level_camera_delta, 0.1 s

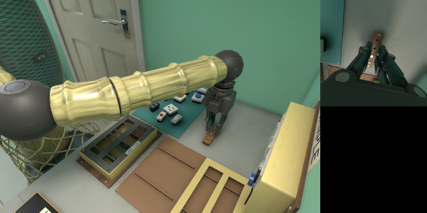R 174 493 483, 0 100 0, 80 0 -60, 18. Camera 1321, -2 64 77, 100 4 0

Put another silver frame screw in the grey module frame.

R500504500500500500500
